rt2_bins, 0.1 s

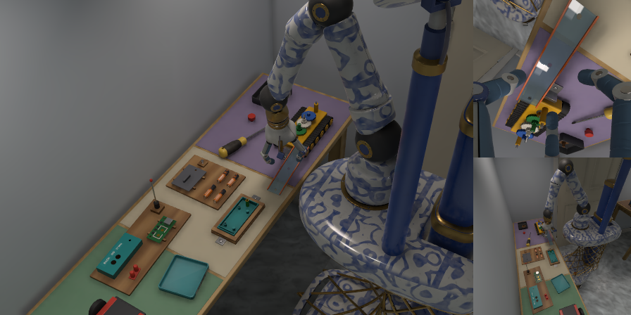R 356 -65 844, -1 -22 -98, 100 2 -1, 74, tips 0 -45 146, 39 22 146, -39 22 147. Base. Camera -288 1042 2102, 42 -57 -70, -84 -55 -6

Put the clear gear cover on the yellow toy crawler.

0 128 128 127 128 128 128 122 128 128 128 128 128 128 128 128 128 128 128 128
